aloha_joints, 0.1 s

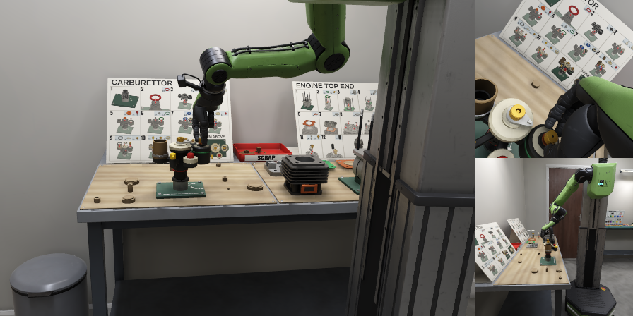R joints -26 39 118 -89 95, 290 -408 146, -1 4 -100, 23 -97 -4, 17, tips 11 29 124, 24 63 125, 6 60 123, -10 41 58. Torso joints 858. Base. Camera 220 719 414, -2 -96 -27, -100 1 4
[-0.458, 0.685, 2.059, -1.557, 1.661, 0.18, 0.011, 0.029, 0.124, 0.024, 0.063, 0.125, 0.006, 0.060, 0.123, -0.010, 0.041, 0.058, 0.858, 0.000, 0.000, 0.000]

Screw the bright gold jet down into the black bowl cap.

[-0.627, 0.822, 2.082, -1.201, 1.478, 0.19, 0.012, 0.029, 0.124, 0.024, 0.063, 0.125, 0.006, 0.061, 0.124, -0.010, 0.040, 0.061, 0.858, 0.000, 0.000, 0.000]
